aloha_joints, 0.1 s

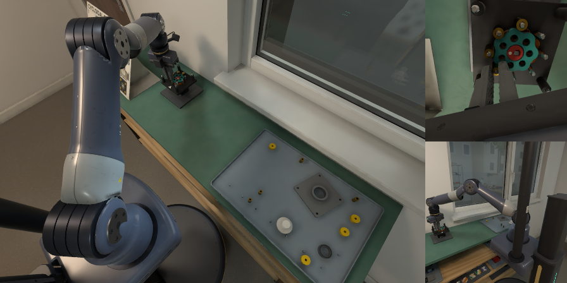R joints -41 68 40 0 73 21, 540 421 103, 0 -1 -100, 35 -93 1, 10. Torso joints 557. Base. Camera 207 -234 691, 32 40 -86, 70 -71 -7
[-0.721, 1.183, 0.693, -0.008, 1.266, 0.361, 0.09, 0.557, 0.000, 0.000, 0.000]

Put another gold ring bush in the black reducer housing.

[-0.720, 1.178, 0.703, -0.002, 1.256, 0.358, 0.23, 0.557, 0.000, 0.000, 0.000]
